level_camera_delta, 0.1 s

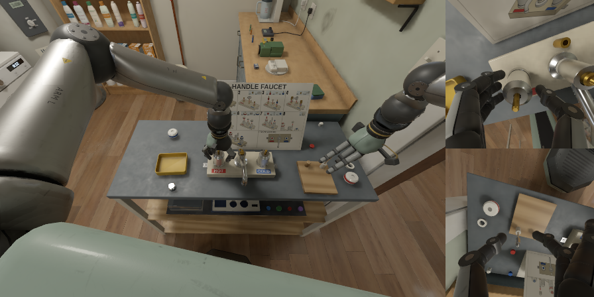R 441 518 337, 0 100 0, -95 -1 -31, 44, tips 0 -32 145, 23 103 129, 0 30 146, -23 95 135. L -14 597 407, -1 100 5, 91 3 -42, 58, tips 0 37 145, 23 -33 146, 0 -39 147, -23 -34 147. Base. Head 11 53. Camera 678, 0 80 60, 100 0 0

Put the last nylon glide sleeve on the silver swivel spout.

R500500500500500500501t500500500i500500500m500499500r500504496 L500500500500500500498t500502500i500497500m500503499r500499500 B500500500
